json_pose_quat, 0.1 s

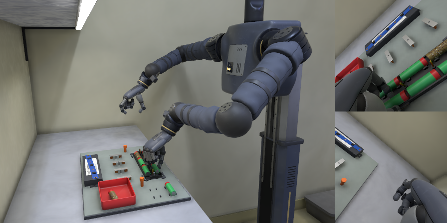R 460 -356 154, 0 0 -100, 100 -1 0, 37, tips 15 11 113, 15 83 114, 7 44 74, -10 40 66, -21 39 60. L 454 4 33, -6 3 -100, -100 0 6, 4, tips 15 -34 124, 16 -62 125, 7 -45 62, -10 -42 56, -22 -41 51. Base. Camera 716 955 477, -30 -92 -23, -95 31 -1
{"right": {"position": [0.460, -0.356, 0.154], "rotation": [0.001, 0.710, 0.704, 0.001], "gripper": 0.037, "thumb": [0.015, 0.011, 0.113], "index": [0.015, 0.083, 0.114], "middle": [0.007, 0.044, 0.074], "ring": [-0.010, 0.040, 0.066], "little": [-0.021, 0.039, 0.060]}, "left": {"position": [0.454, 0.004, 0.033], "rotation": [0.010, 0.705, -0.709, -0.033], "gripper": 0.004, "thumb": [0.015, -0.034, 0.124], "index": [0.016, -0.062, 0.125], "middle": [0.007, -0.045, 0.062], "ring": [-0.010, -0.042, 0.056], "little": [-0.022, -0.041, 0.051]}, "base": [0.000, 0.000, 0.000]}

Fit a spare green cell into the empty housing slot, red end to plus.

{"right": {"gripper": 0.038, "index": [0.015, 0.082, 0.113], "little": [-0.021, 0.039, 0.059]}, "left": {"gripper": 0.000, "thumb": [0.015, -0.037, 0.123], "index": [0.016, -0.059, 0.124], "ring": [-0.010, -0.043, 0.056], "little": [-0.021, -0.041, 0.051]}}
